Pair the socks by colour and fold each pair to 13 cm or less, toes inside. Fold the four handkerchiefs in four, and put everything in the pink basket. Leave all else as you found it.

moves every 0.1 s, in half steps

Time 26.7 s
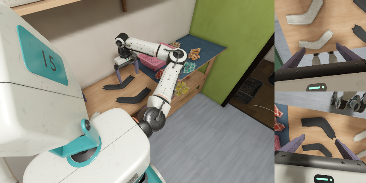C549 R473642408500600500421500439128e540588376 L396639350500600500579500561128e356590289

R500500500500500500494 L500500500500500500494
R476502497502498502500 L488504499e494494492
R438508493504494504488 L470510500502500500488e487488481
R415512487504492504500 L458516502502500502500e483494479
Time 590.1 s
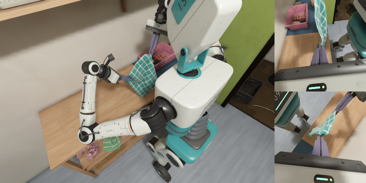C549 R511604416471594484412480542002e596566454 L474628389550575544565501424002e433633308

R483524477488524497500 L455472449481504521500e483426487
R483524477488522497500 L455472451483504521500e487424483
R483522479486522497500 L456474456483506521500e491432483
R483522479486524497500 L460478460483506521500e494440492
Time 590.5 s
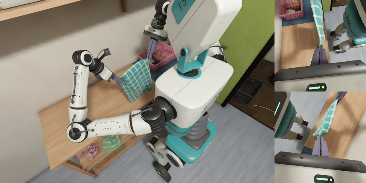C549 R507609411470593480420487559002e593566454 L464622379538587531562501422002e430617305

R483520481488522497500 L464480462483504521500e496444498
R485516483490518497500e494494496 L468484466485502517500e500456496
R487514485492514500500 L472486470487500513500e501468490
R487512485494512500500 L473490473489500513500e503464480
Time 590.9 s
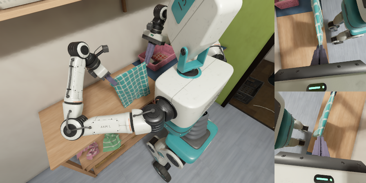C549 R504613407469592478429493570002e592565454 L458618371528594521561500421002e430607303

R489514487494512498500 L473490475491500514500e505458474
R489512489492512498500 L475490477491500514500e507456474
R491510489494512498500 L477492479489500513500e509454476
R492510492494512498500 L479494481489500511500e511456479
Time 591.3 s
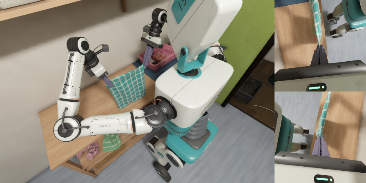C549 R501615404467591475435498576002e590565454 L453617367518597514561500421002e431597298

R494508494496512496500 L481496483491500512500e511462485
R498506498498508496500 L487498489
L494498494498500504500
L496500498
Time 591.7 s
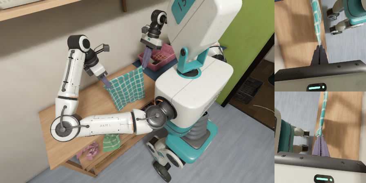C549 R500616403467591475439500579002e589565453 L451616365514598511561500421002e432592296

hold
hold
hold
hold
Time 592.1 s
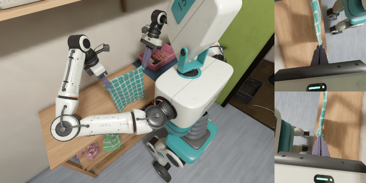C549 R500616403467591475439500579002e589565453 L451616365514598511561500421002e432592297

hold
hold
hold
hold
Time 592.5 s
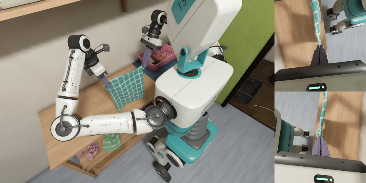C549 R500616403467591475439500579002e589565453 L451616365514598511561500421002e432592297

hold
hold
hold
hold
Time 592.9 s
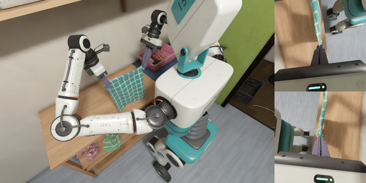C549 R500616403467591475439500579002e589565453 L451616365514598511561500421002e432592297

hold
hold
hold
hold
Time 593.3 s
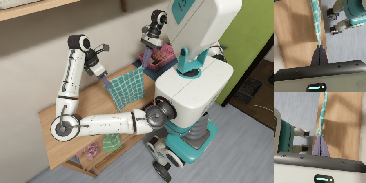C549 R500616403467591475439500579002e589565453 L451616365514598511561500421002e432592297

hold
hold
hold
hold
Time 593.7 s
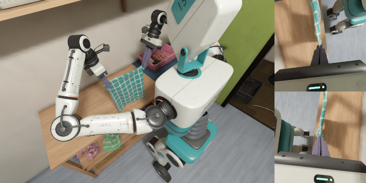C549 R500616403467591475439500579002e589565453 L451616365514598511561500421002e432592297

R506502506509506488500 L496500498500500498500
R506502508515512479500 L496500500502500498500e503496490
R504502506519514473500 L494502500502498498500e505492486
R504504508519514473500 L494502502502498498500e503498490
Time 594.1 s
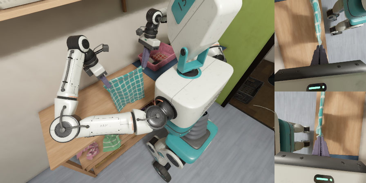C549 R499616403478596486446500584002e582560448 L451617365515598512561500421002e433591295

R503504510519514473500 L496502504502500498500e500502494
R505504510519514473500 L496502504502500498500
R506504508519514473500 L494502502502500498500
R504504508519514473500 L494502502502500496500
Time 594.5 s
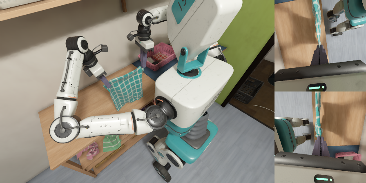C549 R499617404495600499455499589002e572554438 L450617366517598513561500421002e433592295

R503504510519512473500 L494502502
R505504510519512473500 L494502502502500498500
R507504510522514471500 L494500502502500498500
R506502508519514473500 L494500502502498498500
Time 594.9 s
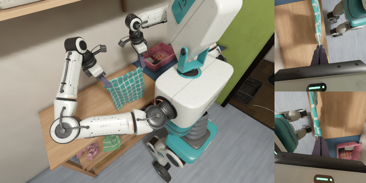C549 R498617405513599511464494593002e560553428 L450617367519597514561500421002e433592294

R506502506513508483500 L494500500502498498500
hold
hold
hold
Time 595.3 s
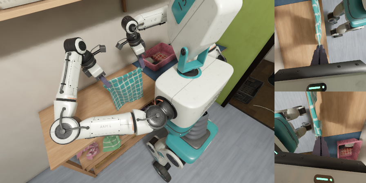C549 R498617405517598513466493594002e556553425 L450618367519597515561500421002e433593294

R508500506
hold
hold
hold
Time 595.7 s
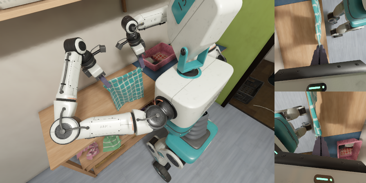C549 R498617405517598513466493594002e556553425 L450618367519597515561500421002e433593294

hold
hold
hold
hold
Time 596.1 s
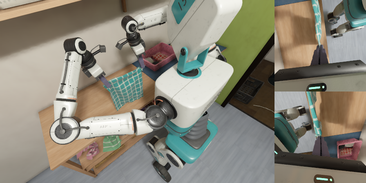C549 R498617405517598513466493594002e556553425 L450618367519597515561500421002e433593294

hold
hold
hold
hold
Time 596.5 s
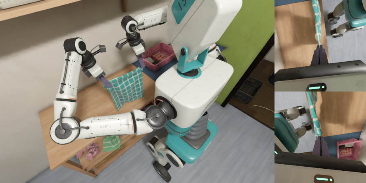C549 R498617405517598513466493594002e556553425 L450618367519597515561500421002e433593294

hold
hold
hold
hold
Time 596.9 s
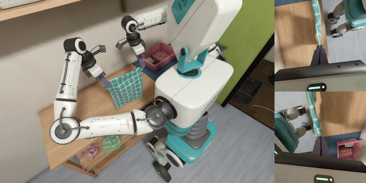C549 R498617405517598513466493594002e556553425 L450618367519597515561500421002e433593294

hold
hold
hold
hold
hold
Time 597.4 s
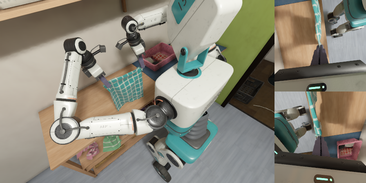C549 R498617405517598513466493594002e556553425 L450618367519597515561500421002e433593294

R502512508 L494510502500500502500
R495522510 L492520508
R491526512 L489524511498500502500
R489526513 L489524515498500502500
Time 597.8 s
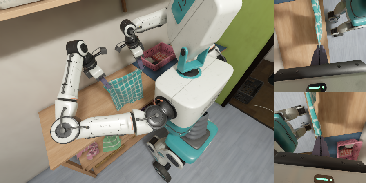C549 R496622406518597514466493594002e554555425 L449622369518597514561500421002e432594295

R487524517 L487524517498500504500
R487524519 L485524519
R485524523502498498500 L483522523500500502500
R483522527504496500500 L481522525502498502500
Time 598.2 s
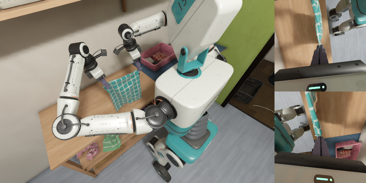C549 R493627410518597515465492593002e551558426 L445627374516598513561500421002e432595298

R480522531502496500500e488512499 L478522529504498502500
R476520533502496500500 L474522533504500502500
R474522537504496500500 L472522537504500502500e497502518
R474524539504494500500 L472524539504500502500
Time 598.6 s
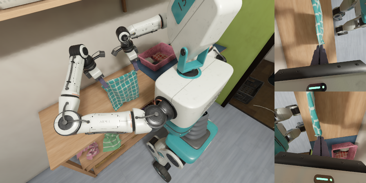C549 R487632417517597517463491592002e548561426 L440631380515598515562502421002e431596301

R474526539504492502500 L472528539506498504500
R474530539504492504500 L470532538506498506500
R472532541504492504500 L470534540508498504500
R472536543506490504500 L470536542508498504500
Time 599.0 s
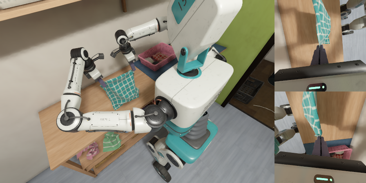C549 R481638425513597520458487590002e545566428 L434638389512597519562508422002e430598305

R470536542506490506500 L468538542508498506500
R470536542506490506500 L468538542508498506500
R472536543506492504500 L470536540508498504500
R474536539506492504500 L472536539508498504500e499508510
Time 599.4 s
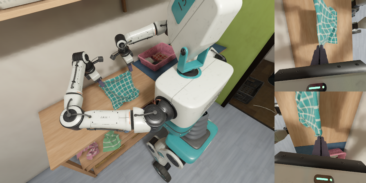C549 R474646434508597524453482586002e543571430 L427646397508597524563513424002e430601309

R474536535506492504500 L472536535508498506500
R476534535506492504500 L474532533508498506500
R478532533506492504500 L476534533508498506500
R478532533506492504500 L476534533508498506500
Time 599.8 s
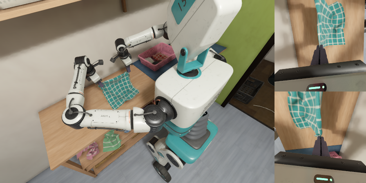C549 R469653440503596527449478583002e541576432 L422652403504596528563519425002e430603312

R480532533506494504500 L478534531508498504500
R480532531506494504500 L478532529508498504500
R480532529508494504500 L478532529508498506500
R483532527508494504500 L479532527508498506500
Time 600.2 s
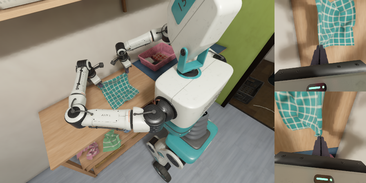C549 R464660447498595532447472580002e539581433 L417660410499595533563526427002e429606314

R483532527506492506500 L483534525508498504500
R485528525506494504500 L485530523508498504500
R493518516504496502500 L489520515
R498506506
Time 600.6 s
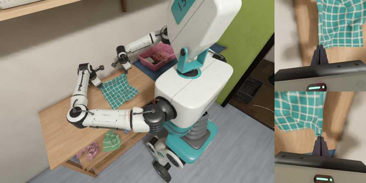C549 R461665450494594534444468577002e538584434 L414665414497593536563530429002e429609316

hold
hold
L500500500
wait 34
R509500490502498502500e504482498 L509500486502500502500
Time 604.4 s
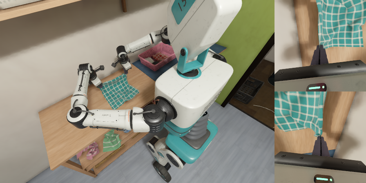C549 R461665451494594534444468577002e538584434 L414665414497593536563530429002e429610316

R515500479502496502500 L517500475502500504500
R519500473502496502500 L522500469502498506500
R521504473502496502500 L522502469502498506500
R521504473502494504500 L522504469502500504500
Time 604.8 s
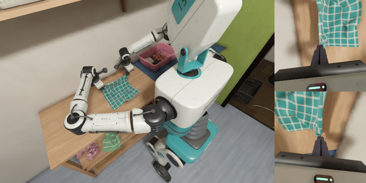C549 R465666445491593535443466575002e541578434 L419666408492592538563534430002e429610308

R522504471502494504500 L524504469502500504500
R524508469504496502500 L526508469502500504500
R526514469504500502500 L526516467504500504500
R526522467504500502500 L526524465504498502500
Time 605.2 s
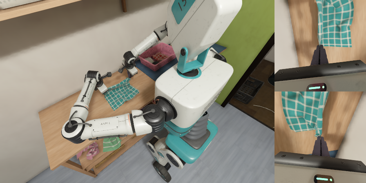C549 R470668439487592537442462572002e544574434 L424668401489591540562538431002e430611299

R528528465506498502500 L526528465504498502500e508504458
R526532467506498502500 L526530467506500502500e510504458
R526530467504500504500 L526530467506500502500e510504456
R524528469504500502500 L522528471504500502500
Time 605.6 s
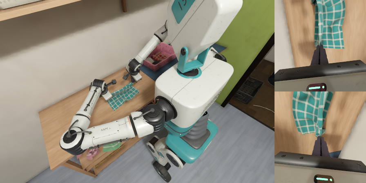C549 R476674431484590541443458570002e543572432 L430674394487589543562541433002e432612290

R521526473504500502500e490506493 L521522475504500504500
R519524477504500502500e490514503 L521524475
R519524477504498502500e490514499 L517526475504498502500
R519524477e488510491 L517526477504498502500
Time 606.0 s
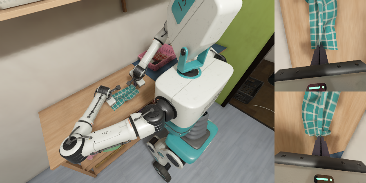C549 R480680426482588543443455569002e541574431 L434680388484588545561545434002e434613283

R517524479504500502500e488516497 L517522477504500502500
R515522481504500504500e490526505 L515520479502500502500
R515522481e490522503 L515520481504500502500
R515520483504500502500e490524503 L513522483504500502500
